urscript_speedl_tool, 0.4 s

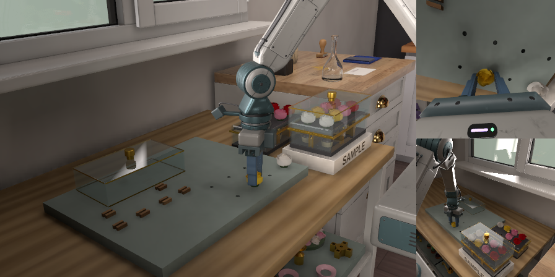R 92 432 896, 0 100 -1, 34 1 94, 38. Base. Camera 480, -1 35 94, 100 4 0

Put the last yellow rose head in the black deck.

speedl(in_tool([0.001, 0.008, -0.143, 0.00, 0.00, 0.11]), a=5)
rq_move(181)
set_base([0.000, 0.000, 0.000])
